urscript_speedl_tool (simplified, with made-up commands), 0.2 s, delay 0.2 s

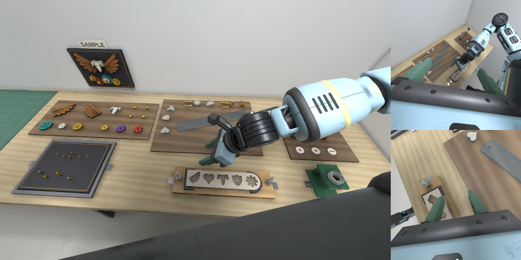R 36 452 264, -52 83 19, 33 -1 95, 56. L -117 5 206, 65 64 41, 53 0 -85, 110. Base. Head -11 51. Camera 533, 0 78 63, 100 0 0

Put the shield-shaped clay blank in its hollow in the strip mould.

right: speedl(in_tool([0.185, 0.087, 0.122, -0.52, -0.08, 0.85]), a=5)
right: rq_move(145)
left: speedl(in_tool([0.000, 0.000, 0.000, 0.00, 0.00, 0.00]), a=5)
left: rq_move(0)
set_base([0.000, 0.000, 0.00])
set_head([0.00, 0.00])
